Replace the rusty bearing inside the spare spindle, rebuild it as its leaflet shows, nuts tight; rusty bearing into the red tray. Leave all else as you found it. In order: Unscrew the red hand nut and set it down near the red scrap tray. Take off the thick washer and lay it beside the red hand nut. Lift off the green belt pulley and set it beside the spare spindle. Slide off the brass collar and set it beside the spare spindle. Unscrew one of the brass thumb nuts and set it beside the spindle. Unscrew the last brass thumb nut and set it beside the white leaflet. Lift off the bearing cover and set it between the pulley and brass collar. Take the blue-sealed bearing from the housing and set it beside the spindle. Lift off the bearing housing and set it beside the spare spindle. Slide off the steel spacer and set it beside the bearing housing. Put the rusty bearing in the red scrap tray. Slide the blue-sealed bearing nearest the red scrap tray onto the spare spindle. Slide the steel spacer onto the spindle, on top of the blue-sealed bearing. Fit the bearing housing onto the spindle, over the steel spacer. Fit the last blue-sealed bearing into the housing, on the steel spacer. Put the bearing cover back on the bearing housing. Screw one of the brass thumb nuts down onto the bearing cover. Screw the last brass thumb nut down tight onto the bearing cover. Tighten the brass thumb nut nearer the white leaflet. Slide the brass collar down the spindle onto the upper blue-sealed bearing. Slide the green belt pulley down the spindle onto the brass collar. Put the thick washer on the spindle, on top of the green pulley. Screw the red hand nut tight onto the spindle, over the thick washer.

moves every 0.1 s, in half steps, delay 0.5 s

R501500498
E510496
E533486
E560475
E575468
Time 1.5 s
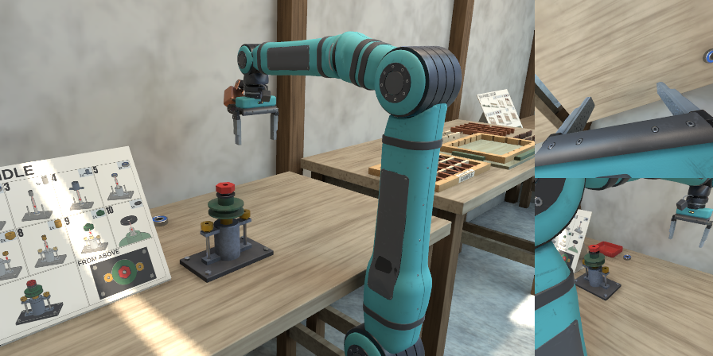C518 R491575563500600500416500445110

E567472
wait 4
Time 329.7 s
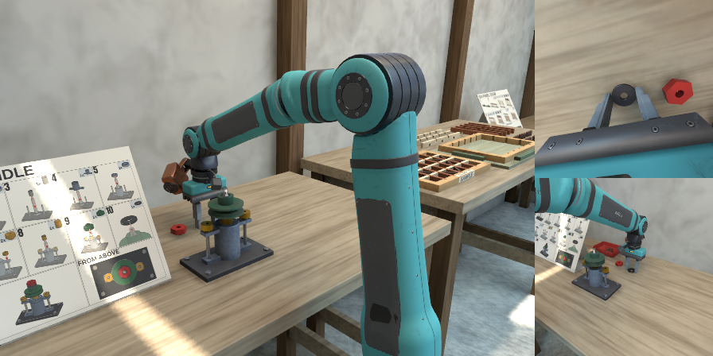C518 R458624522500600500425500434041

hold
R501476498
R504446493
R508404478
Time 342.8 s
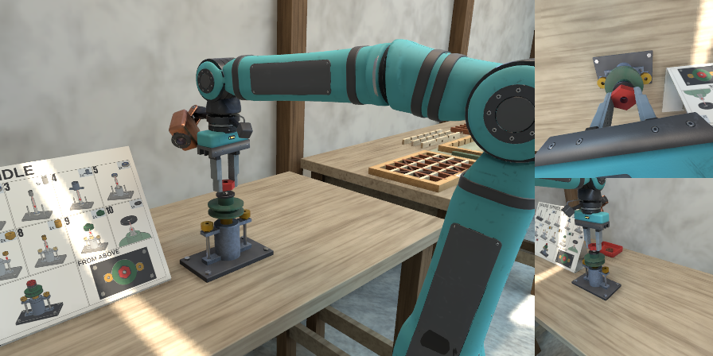C518 R476580475500600500426500433035

R500502498500658500500
R500502500500658500500
R500502500500660500500
R500502500500660500500
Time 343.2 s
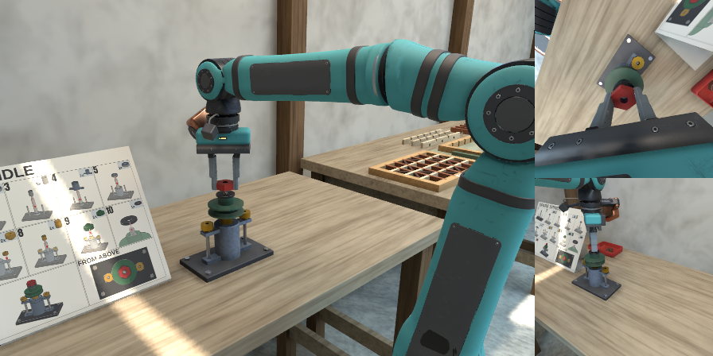C518 R476581474500600500400500510035

R500502500500654500500
R500502500500618500500
R500502498500572500500
hold
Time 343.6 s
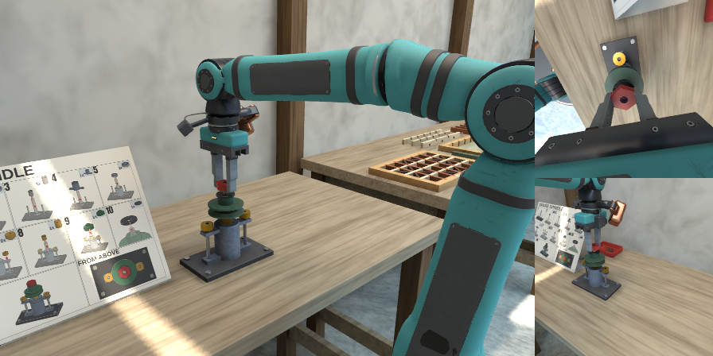C518 R476581475500600500440500580035

hold
hold
hold
R500502498500500500517
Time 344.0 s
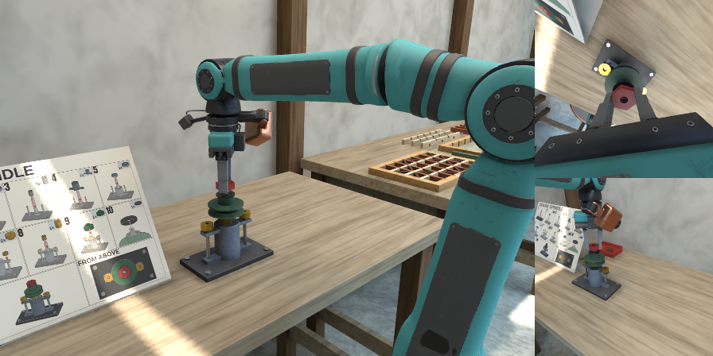C518 R476581475500600500510500600035

hold
hold
R502500500
R502500500500494500500
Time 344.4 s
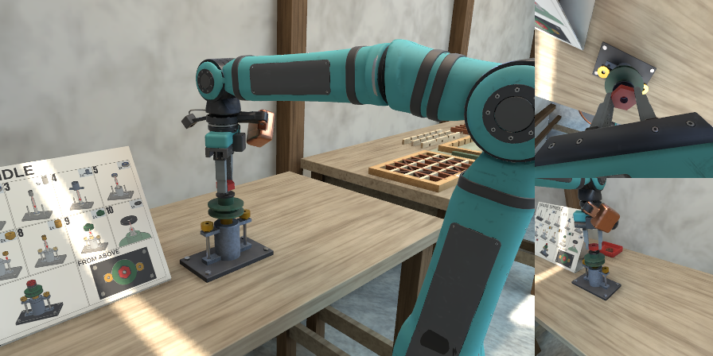C518 R476581475500600500519500598035

R502500500500458500500
R502500498500414500500
R502500498500374500500
R502500498500352500500
R502500498500344500500
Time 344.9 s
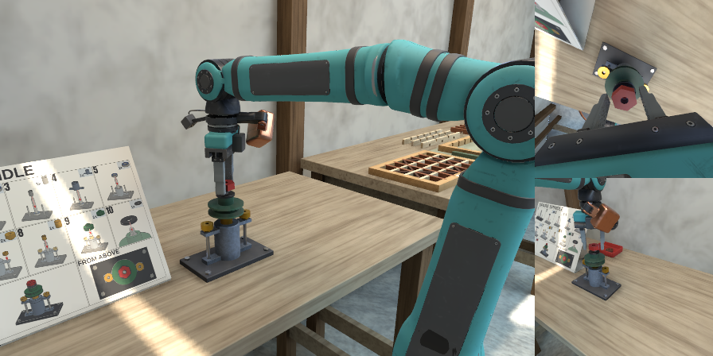C518 R476581475500600500519500598052

R503500499500342500500
R501500498502342501500
R501500499501342501500
R502500499501342502500
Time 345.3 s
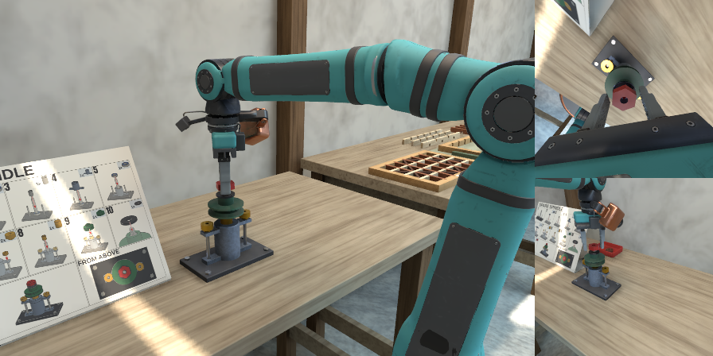C518 R476581475500600500477501597052

R502500499500340500500
R500500500500340500500
R500500500500340500500
R500500500500342500500
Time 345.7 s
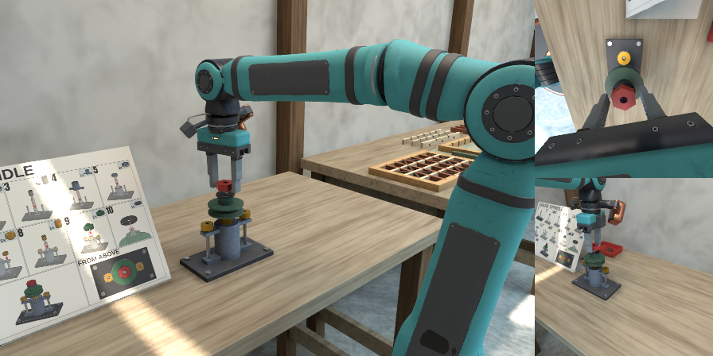C518 R476581475501600500413501549052

R503500499499342502500
R501500498499342502500
R501500499499340501500
R502502499500340500500
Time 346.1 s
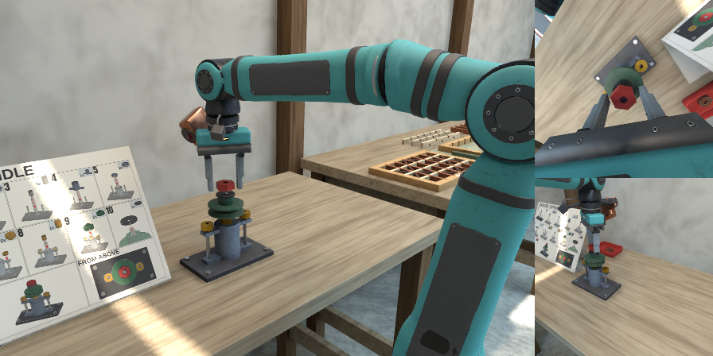C518 R476581475501600500405501469052

R502502499500340500500
R502500498500342500500
R500500498500342500500
R501500498500342500500
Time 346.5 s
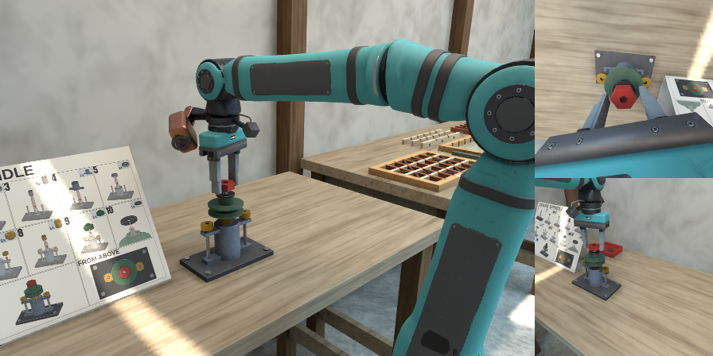C518 R476581475500600501459500409052

R501500498500340500500
R501500499500340497500
R502500499500340497500
R502500499499342498500
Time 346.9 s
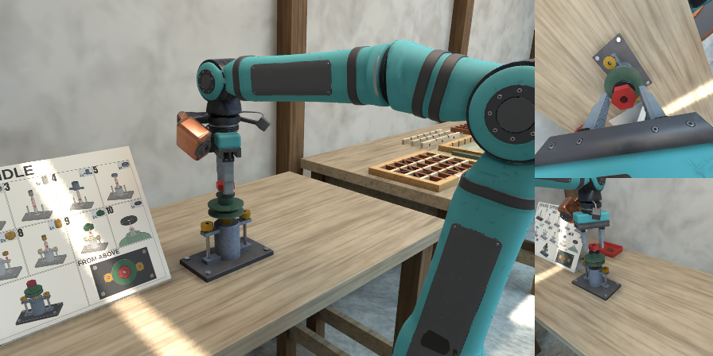C518 R476581475499600500540501408052

R502502500500374500500
R500502498500420500460
R500500498500462500460
R501500498500486500460
